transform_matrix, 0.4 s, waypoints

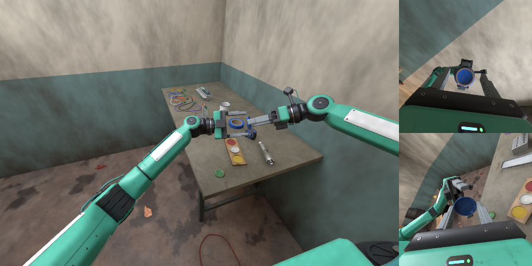R 542 -352 1127, 46 78 -43, 50 -62 -60, 53. L 560 -330 1115, -29 -95 9, 68 -14 72, 74. Camera 138 -27 1444, 76 -21 -61, -27 -96 0
right matrix: 0.732 0.501 0.461 0.542 -0.062 -0.625 0.778 -0.352 0.678 -0.599 -0.426 1.127; gripper: 0.053
left matrix: 0.672 0.683 -0.286 0.560 -0.267 -0.137 -0.954 -0.330 -0.691 0.718 0.090 1.115; gripper: 0.074

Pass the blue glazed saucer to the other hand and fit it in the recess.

right matrix: 0.815 0.436 0.382 0.563 0.076 -0.734 0.675 -0.374 0.574 -0.522 -0.631 1.108; gripper: 0.045
left matrix: 0.672 0.683 -0.286 0.588 -0.267 -0.137 -0.954 -0.277 -0.691 0.718 0.090 1.101
